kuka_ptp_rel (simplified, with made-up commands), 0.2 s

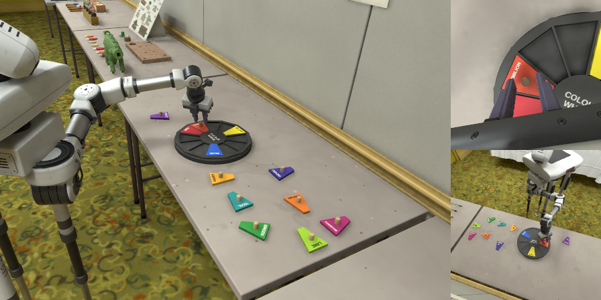R joints -103 106 83 85 93 89 -60, 547 552 62, 8 35 -93, 97 -23 -1, 31. Torso joints 463. Base. Camera 766 -713 715, -8 85 -53, 99 11 4

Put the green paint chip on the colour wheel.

PTP_REL {A1 0.06, A2 0.82, A3 -1.23, A4 2.10, A5 -1.18, A6 0.64, A7 0.19}
